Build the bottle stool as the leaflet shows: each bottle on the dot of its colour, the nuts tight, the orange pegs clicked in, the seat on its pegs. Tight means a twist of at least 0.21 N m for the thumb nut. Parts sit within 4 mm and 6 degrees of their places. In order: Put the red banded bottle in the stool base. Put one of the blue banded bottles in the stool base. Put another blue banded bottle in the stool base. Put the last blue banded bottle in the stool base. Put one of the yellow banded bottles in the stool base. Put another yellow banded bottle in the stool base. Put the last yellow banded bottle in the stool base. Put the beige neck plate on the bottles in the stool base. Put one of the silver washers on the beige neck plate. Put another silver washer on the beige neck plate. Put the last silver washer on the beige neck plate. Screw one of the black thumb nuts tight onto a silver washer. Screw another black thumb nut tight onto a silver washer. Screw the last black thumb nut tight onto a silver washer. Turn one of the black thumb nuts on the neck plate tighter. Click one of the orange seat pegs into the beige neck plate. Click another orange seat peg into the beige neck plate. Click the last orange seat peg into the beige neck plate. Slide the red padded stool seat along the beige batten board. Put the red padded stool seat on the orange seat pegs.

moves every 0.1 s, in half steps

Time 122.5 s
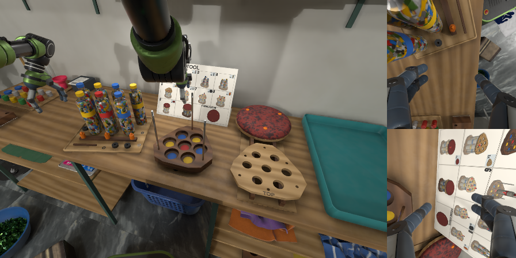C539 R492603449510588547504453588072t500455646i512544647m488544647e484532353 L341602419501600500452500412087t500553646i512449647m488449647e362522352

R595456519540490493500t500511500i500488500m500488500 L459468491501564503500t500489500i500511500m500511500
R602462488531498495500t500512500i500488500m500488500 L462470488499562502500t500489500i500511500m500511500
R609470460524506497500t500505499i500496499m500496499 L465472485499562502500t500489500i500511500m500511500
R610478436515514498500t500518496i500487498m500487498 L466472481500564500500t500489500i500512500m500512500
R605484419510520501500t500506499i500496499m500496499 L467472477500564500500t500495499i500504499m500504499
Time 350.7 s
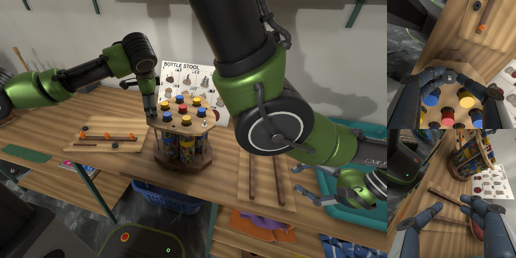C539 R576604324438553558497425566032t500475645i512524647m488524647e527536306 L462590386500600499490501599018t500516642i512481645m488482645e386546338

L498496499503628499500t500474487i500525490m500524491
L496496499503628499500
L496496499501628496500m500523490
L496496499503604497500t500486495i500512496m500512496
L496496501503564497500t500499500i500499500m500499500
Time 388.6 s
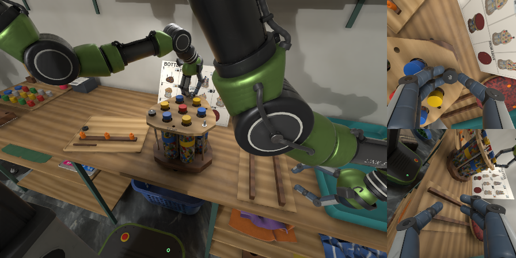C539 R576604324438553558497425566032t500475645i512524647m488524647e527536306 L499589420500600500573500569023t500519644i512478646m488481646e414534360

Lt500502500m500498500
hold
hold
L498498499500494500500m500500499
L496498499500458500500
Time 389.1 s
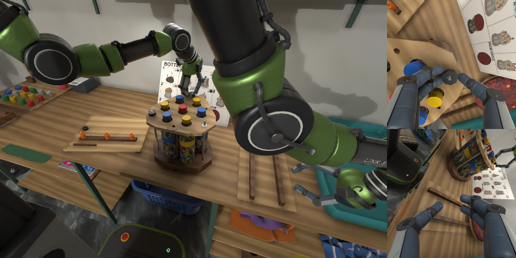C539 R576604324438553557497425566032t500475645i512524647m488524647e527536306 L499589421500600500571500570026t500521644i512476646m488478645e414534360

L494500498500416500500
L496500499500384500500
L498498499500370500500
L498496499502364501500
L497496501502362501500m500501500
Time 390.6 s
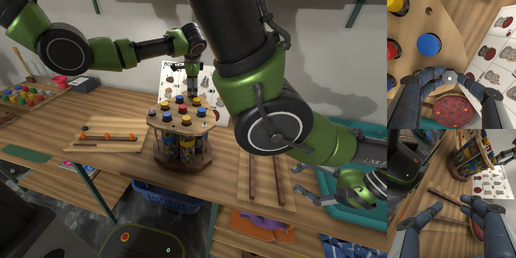C539 R576604324438553558497425566032t500475645i512524647m488524647e527536306 L499589421500600498508502600018t500517643i512481646m488483645e424529361

L496496499503636497500
L496494499503632497500t500480491i500518493m500515494
L496494501503598497500t500492497i500507498m500506498
Lt500501500i500499500m500499500
L493496502501486498500t500502500i500498500m500498500
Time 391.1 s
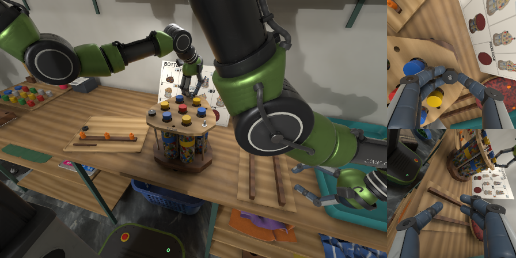C539 R576604324438553558497425566032t500475645i512524647m488524647e527536306 L499589420500600500572500570021t500519644i512480646m488482646e415534360

L493496502500428500500t500502500i500497500m500497500
L496498501500388500500t500502500i500497500m500498500
L498498499500370500500
L498498499502364501500
L498496499502364501500
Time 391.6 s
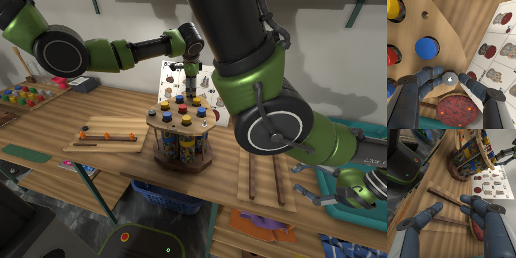C539 R576604324438553557497425566032t500475645i512524647m488524647e527536306 L499589421501600498494502600027t500521644i512477646m488478646e422530361

L498496499502364501500m500500499
L496496499501364503500t500502501i500501500m500500501
L494496500501394503500t500498501i500504500m500503501
Lt500498501m500503501
L496496499499510502500t500499501i500500501m500501500
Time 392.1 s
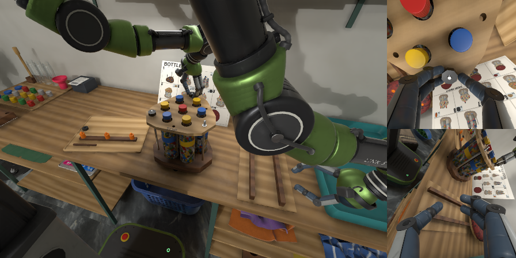C539 R576604324438553557497425566032t500475645i512524647m488524647e527536306 L499589421501600500427500568024t500520645i512478647m488480647e436517367

L499496497500572500500t500493498i500507498m500506498
L499498497500614500500t500483492i500516494m500514494
L496498499500630500500t500476488i500521492m500520492
L496496499502636501500t500481491i500516494m500515494
L496496499503638499500t500478490i500519493m500518493
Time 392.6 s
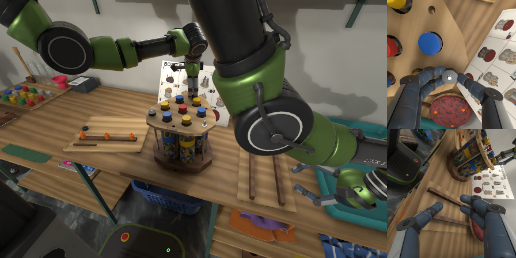C539 R576604324438553558497425566032t500475645i512524647m488524647e527536306 L499589421500600498504502600018t500517644i512480646m488483645e425528361

L495496496503636497500i500520493m500519493
L494496498503634497500t500479490i500519493m500518493
L496494501503604497500t500489496i500509497m500508497
L496494501503562497500t500499500i500499500m500499500
Lt500501500i500498500m500498500
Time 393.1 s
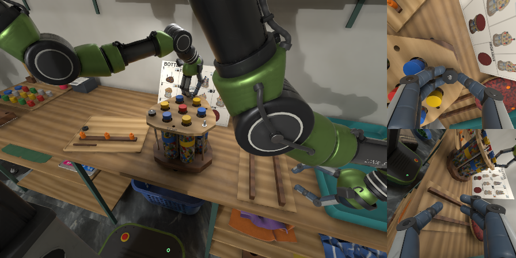C539 R576604324438553558497425566032t500475645i512524647m488524647e527536306 L500589420500600500572500569021t500519644i512480646m488481646e415534360

L495496503t500502500i500497500m500497500
Lt500502500i500497500m500497500
L496498501
Li500499500
Lt500501499
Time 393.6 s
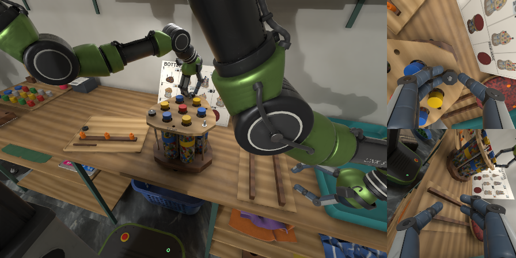C539 R576604324438553557497425566032t500475645i512524647m488524647e527536306 L499589421500600500573500568027t500521644i512477646m488477646e414534360

L497500497498474499500m500501499
L496500499498432499500
L496500499500394500500
L496500499500374500500
L498498499502366501500
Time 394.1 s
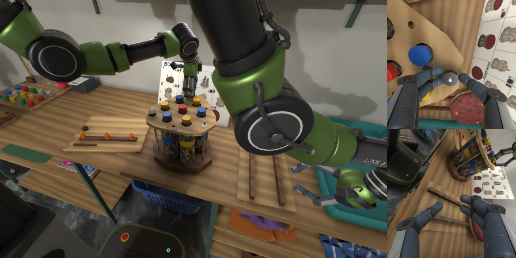C539 R576604324438553558497425566032t500475645i512524647m488524647e527536306 L499590421501600498519501598027t500522643i512477646m488478645e419532360

L498496499501362503500t500501501m500499501
L497496501501362503500
L496496501501362503500t500502501i500499500m500499501
L494496500501388503500t500498502i500504501m500503501
L494494498501432503500t500498501
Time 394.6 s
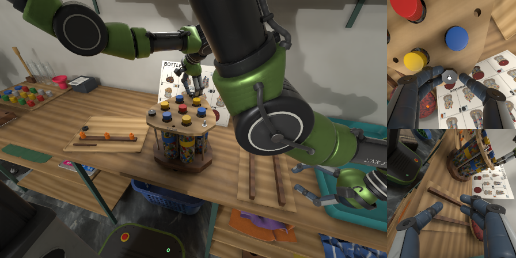C539 R576604324438553557497425566032t500475645i512524647m488524647e527536306 L499590421501600500430501572028t500522645i512477647m488478647e435519366

L494496498499496502500t500497500i500501500m500504500
L496496499500560500500t500497499i500503499m500502499
L498498499500606500500t500489496i500510496m500508497
L497498497500628500500t500481491i500517493m500515494
L497498497502636501500t500477488i500521492m500519492
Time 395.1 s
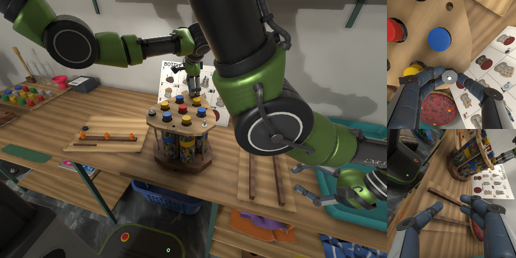C539 R576604324438553558497425566032t500475645i512524647m488524647e527536306 L499590421500600499479501598019t500517644i512480646m488482645e428525363

L494496498503638499500
L494496498503638499500t500477488i500521492m500520492
L494496498503636497500t500476488i500522492m500521492
L494494498503614497500t500486494i500512496m500512496
L494494500503570497500t500498500i500501500m500501500
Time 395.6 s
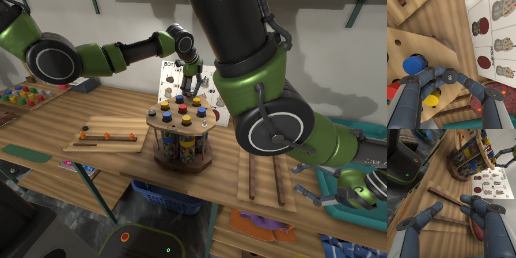C539 R576604324438553558497425566032t500475645i512524647m488524647e527536306 L500590420499600499568501574019t500518643i512481646m488483645e416534360

L493496502501512498500t500501500i500498500m500498500
L493496502501450498500t500502500i500497500m500497500
L493498502500404500500i500497499m500497499
L496498501500378500500i500498500
L497498501502366501500t500500499m500499500
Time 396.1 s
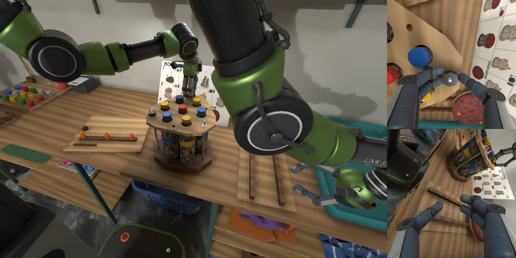C539 R576604324438553557497425566032t500475645i512524647m488524647e527536306 L498590421500600498523502597026t500521644i512478646m488478645e418532360

L498496499502364501500
L498496499502362501500
L498496499502364501500
L496496499501380503500t500500502i500503501m500503501
L494494498501422503500m500503501
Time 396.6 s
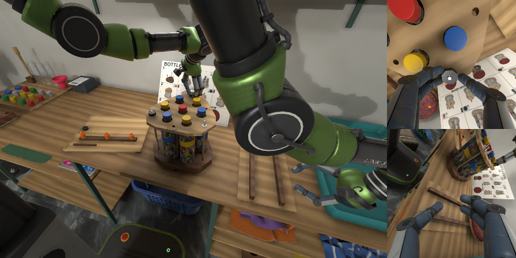C539 R576604324438553557497425566032t500475645i512524647m488524647e527536306 L499590421501600500432501573026t500521644i512478646m488479646e434520366

L494496498499480502500t500499502i500504501m500504501
L496496499500548500500t500501500i500502499m500501499
L498498499500598500500t500491497i500509497m500508497
L496498499500626500500t500482492i500516494m500514494
L496498499500636500500t500476488i500521491m500520492
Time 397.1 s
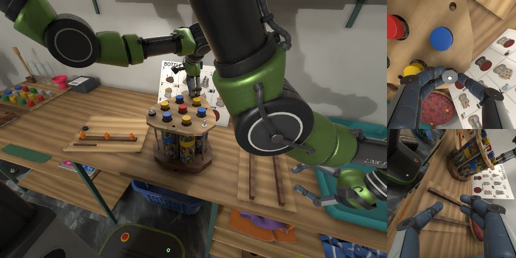C539 R576604324438553558497425566032t500475645i512524647m488524647e527536306 L499590421500600499475501597020t500518644i512480646m488482646e429525363

L494498498503638499500t500476488i500521491m500520492
L494496498503638499500i500522492m500521492
L494496498503636497500t500477489i500522492
L494496500503620497500t500484493i500514495m500514495
L494494500503580497500t500496499i500503499m500503499
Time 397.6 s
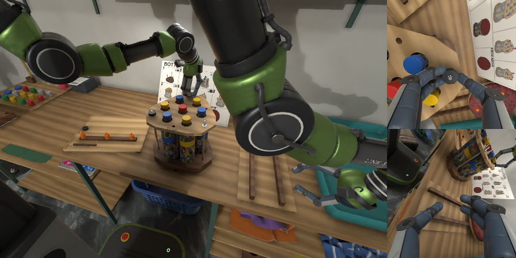C539 R576604324438553558497425566032t500475645i512524647m488524647e527536306 L500590420499600499566501575019t500518643i512482646m488483646e416534360

L493496502503540497500t500501500i500498500m500498500
L495496503t500501500i500497500m500497500
Lt500502500i500496500m500497500
hold
Lt500501499
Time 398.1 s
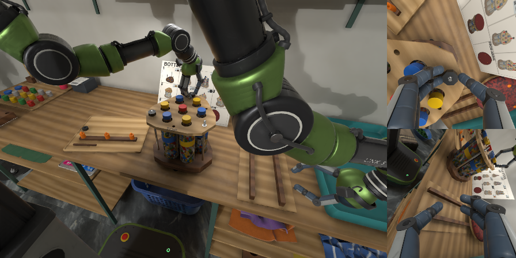C539 R576604324438553557497425566032t500475645i512524647m488524647e527536306 L499589421500600500573500568027t500521644i512477646m488478646e414534360

Lm500500499
L499498497500488500500
L496498499500448500500
L496498499500408500500
L496498499500380500500m500501500
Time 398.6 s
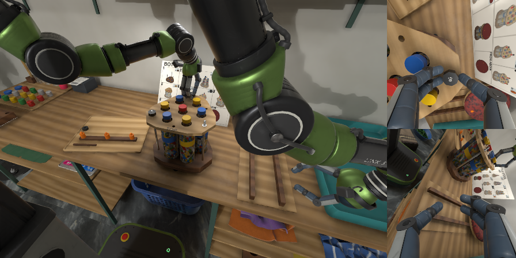C539 R576604324438553557497425566032t500475645i512524647m488524647e527536306 L499590421500600499546501589027t500522643i512477646m488478645e416534360

L498496499500368500500
L498496499502364501500
L497496501502362501500t500501501m500499501
L498496499501362503500
L496496499501372503500t500500502i500504500m500503501
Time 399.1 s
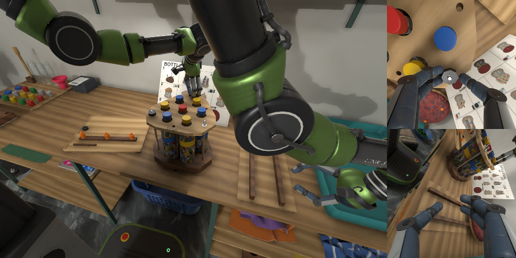C539 R576604324438553558497425566032t500475645i512524647m488524647e527536306 L499590421501600499447501585028t500523644i512477646m488477646e430524364

L494496498501412503500t500499502
L494496498499466502500t500498501i500504500m500505500
L496496499499536502500t500501500i500501500m500501500
L498496499500590500500t500493497i500507498m500506498
L496498499500624500500t500483493i500515495m500513495
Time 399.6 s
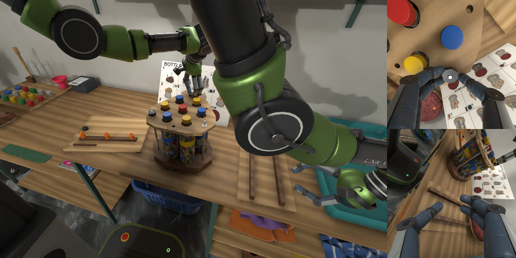C539 R576604324438553558497425566032t500475645i512524647m488524647e527536306 L499589421500600499452501588022t500520644i512479646m488482646e433521365

L494498498500634500500t500474487i500522491m500520491
L494498498503638499500t500474487i500524490m500521491
L494498498503638499500i500524490m500521491
L492496500503636499500
L492496500503626497500t500482492i500518493m500515494
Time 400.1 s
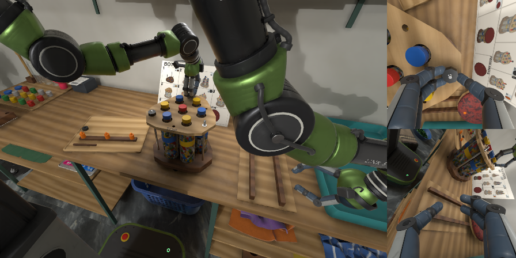C539 R576604324438553558497425566032t500475645i512524647m488524647e527536306 L500590420499600498550502586018t500517643i512481646m488485645e418533360

L492496504503588497500t500493498i500506499m500505499
L492496504503540497500t500501500i500499500m500498500
L492496504501474498500t500502500i500498500m500498500
L492498504500420500500t500503499i500497499m500497499
L496498501500384500500t500501499
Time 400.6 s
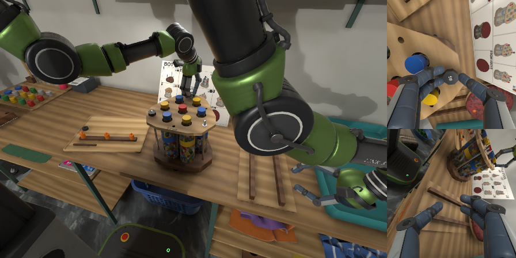C539 R576604324438553557497425566032t500475645i512524647m488524647e527536306 L499589421500600499549501587025t500521643i512478646m488479646e416534360

L498498499502368501500i500498500
L500496500503364499500
L498496499502362501500t500499500
L496496499502364501500
L496496499501368503500t500502502i500502500m500497501
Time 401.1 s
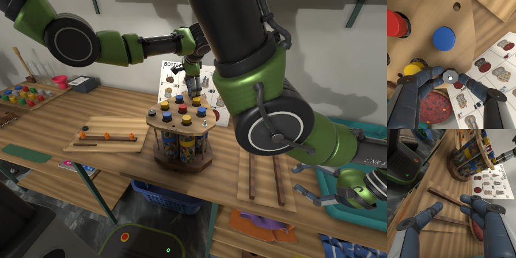C539 R576604324438553557497425566032t500475645i512524647m488524647e527536306 L499590421501600499451501587026t500521643i512476646m488479645e429524363

L494496498501404503500t500500503i500504501
L494496498499452502500
L494496498499522502500t500497501i500504500
L498496499500582500500t500490496i500508497m500508498
L497498497500620500500t500480491i500516494m500517495
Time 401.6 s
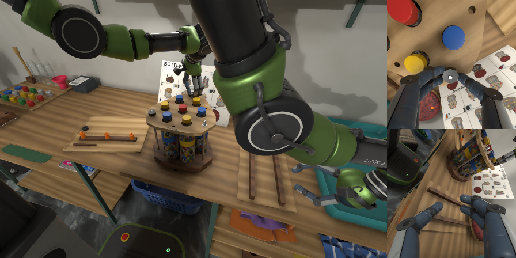C539 R576604324438553557497425566032t500475645i512524647m488524647e527536306 L499589421501600499449501586022t500519645i512480647m488480645e433520365

L497498497500634500500t500478489i500520492m500520494
L497496497503636499500t500478489i500522491m500515494
L497496497503636499500t500475488i500524490m500516494
L496496499503636497500t500477489i500523491m500515494
L496496499503632497500t500481492i500519493m500512496
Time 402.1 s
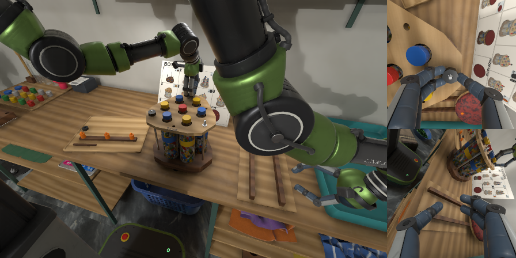C539 R576604324438553558497425566032t500475645i512524647m488524647e527536306 L499590420499600498547502588018t500517644i512480646m488484645e419532360

L496494501503596497500t500492497i500508498m500505499
L495496503503554497500t500501500i500499500m500499500
L495496503t500502500i500498500m500498500
Lt500503500i500497500m500497500
Lt500503500i500497500m500497500
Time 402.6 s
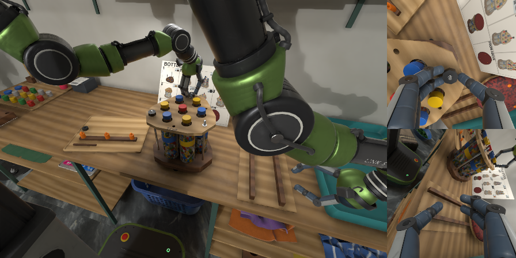C539 R576604324438553558497425566032t500475645i512524647m488524647e527536306 L499589421500600500573500568025t500521644i512477647m488480645e414534360

hold
Lm500499499
L499498497500498500500
L496498499500464500500
L494498498500422500500
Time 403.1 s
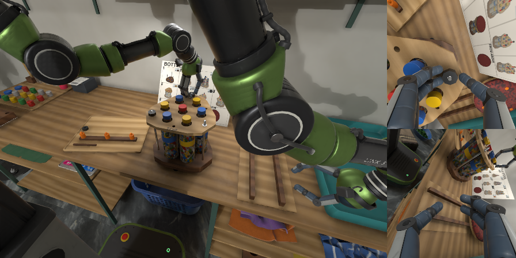C539 R576604324438553557497425566032t500475645i512524647m488524647e527536306 L499589421500600500565500576028t500523644i512475647m488478645e415534360

L494498498500388500500m500501500
L498498499500372500500
L499496502502364501500t500502500m500499501
L497496501502362501500m500498501
L496496501501362503500t500502501
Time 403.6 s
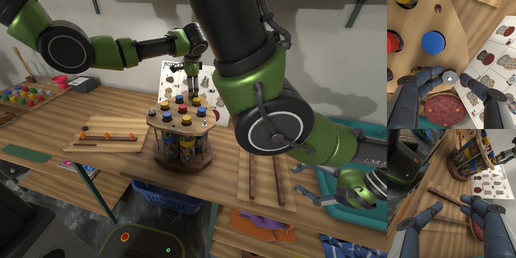C539 R576604324438553558497425566032t500475645i512524647m488524647e527536306 L499590421501600499473501596030t500524644i512475647m488477645e425528362

L496496499501364503500i500502500m500499501
L494494498501396503500t500497501i500506500m500503501
L494494498501442503500
L494496498499510502500t500495500m500504500
L496498499500572500500t500496498i500504498
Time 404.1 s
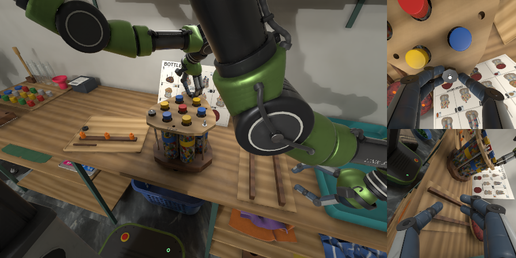C539 R576604324438553557497425566032t500475645i512524647m488524647e527536306 L499589421501600500433501574024t500521645i512478647m488480646e436517367

L496498499500612500500t500487495i500512496m500509497
L496498499500630500500t500481491i500519493m500515494
L498496499503636499500t500480491i500519493m500515494
L498496499503638499500m500515494
L496496499503636499500t500480491i500519493m500516494
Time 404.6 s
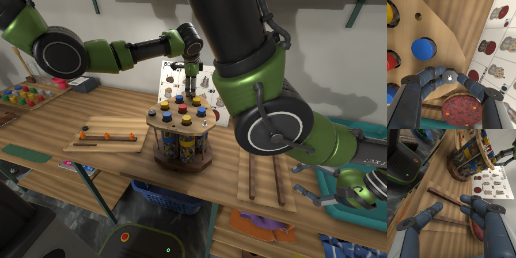C539 R576604324438553558497425566032t500475645i512524647m488524647e527536306 L499590421499600498524502597018t500517643i512481646m488483645e421531360

L496496499503634497500t500481492i500518493
L496494501503606497500t500490497i500509498m500507498
L496494501503562497500t500500499i500499500m500499500
L495496503501498498500t500501500i500498500m500498500
L495496503501438498500t500502500i500497500m500497500
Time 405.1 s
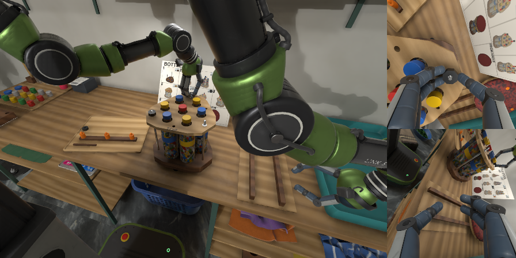C539 R576604324438553558497425566032t500475645i512524647m488524647e527536306 L499589421500600499567501575022t500519644i512479647m488480646e415534360

L496498501500396500500t500503500i500497500m500497500
L496498499500374500500
L498498499502366501500
L498496499502364501500t500500499
L498496499502364501500t500499500
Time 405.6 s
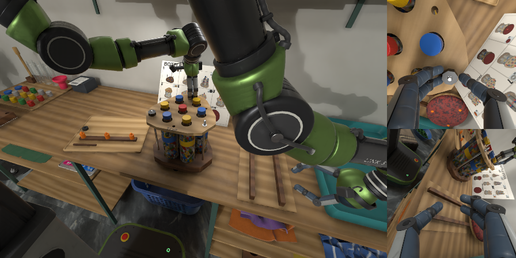C539 R576604324438553557497425566032t500475645i512524647m488524647e527536306 L498590421501600499478501597028t500522643i512477647m488478646e425528361

L496496499502362501500t500500501i500499500
L494496498501386503500t500500502i500505500m500504501
L494496498501430503500t500499502
L494496498499496502500t500497501m500504500
L496496499500560500500t500498499i500503499m500502499
